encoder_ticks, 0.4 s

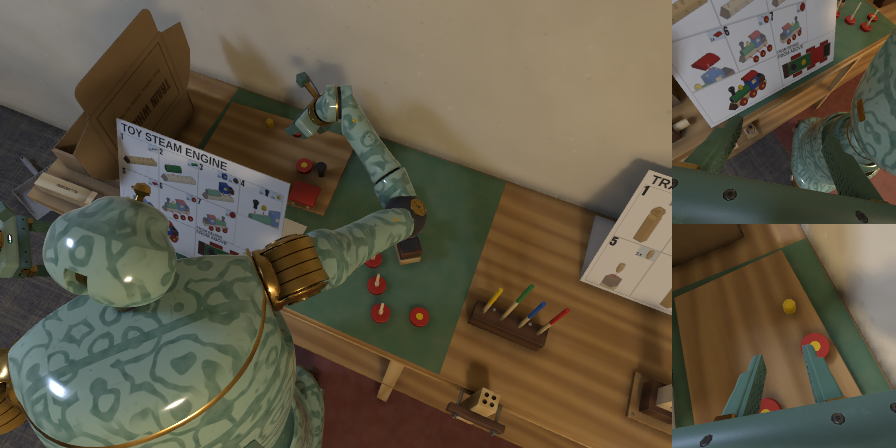R joints 29 60 -5 99 -127 84 -47, 560 -412 105, 53 35 -78, 54 -84 0, 40. L joints 78 70 -57 134 -86 76 -56, 370 143 218, -5 -71 -70, -100 7 0, 84. Torso joints 241. Base. Camera -233 -185 1131, 42 -18 -89, -40 -91 -1
2381,2726,1993,3172,604,3004,1513,40,2936,2839,1399,3573,1070,2913,1409,84,241,0,0,2048

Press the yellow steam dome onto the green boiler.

2573,2615,1841,2996,547,3003,1446,40,2934,2840,1399,3573,1071,2912,1408,84,242,0,0,2048
